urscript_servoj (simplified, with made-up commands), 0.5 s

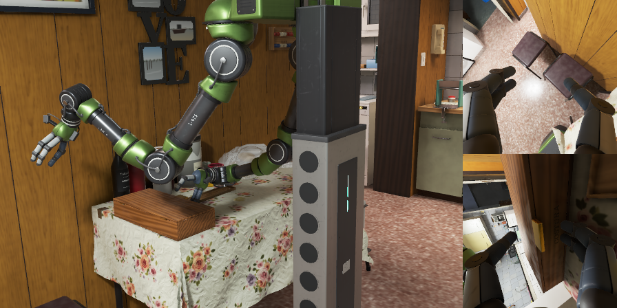R joints -1 13 58 104 -90 70, 528 15 72, 6 89 -45, -4 -45 -89, 70, tips 0 -46 145, 12 41 147, -12 40 147. L joints 28 29 105 19 -103 90, 616 520 314, 28 56 -78, 55 -76 -34, 78, tips 0 48 146, 12 -46 147, -12 -47 147. Torso joints 634. Base. Camera -790 1243 647, 64 -74 -22, -76 -65 -3
right: servoj([-0.0097, 0.2184, 1.0195, 1.8187, -1.5704, 1.2281])
right: rq_move(114)
right: set_thumb([0.000, -0.046, 0.145])
right: set_index([0.012, 0.041, 0.147])
right: set_middle([-0.012, 0.040, 0.147])
left: servoj([0.4841, 0.5022, 1.8339, 0.3335, -1.7916, 1.5727])
left: rq_move(98)
left: set_thumb([0.000, 0.048, 0.146])
left: set_index([0.012, -0.046, 0.147])
left: set_middle([-0.012, -0.047, 0.147])
set_torso([0.634])
set_base([0.000, 0.000, 0.0000])

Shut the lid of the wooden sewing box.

right: servoj([-0.0094, 0.2202, 1.0164, 1.8189, -1.5710, 1.2271])
right: rq_move(0)
right: set_thumb([0.000, -0.074, 0.146])
right: set_index([0.012, 0.075, 0.146])
right: set_middle([-0.012, 0.074, 0.146])
left: servoj([0.4833, 0.5028, 1.8319, 0.3328, -1.7906, 1.5727])
left: rq_move(0)
left: set_thumb([0.000, 0.076, 0.145])
left: set_index([0.012, -0.074, 0.146])
left: set_middle([-0.012, -0.074, 0.146])
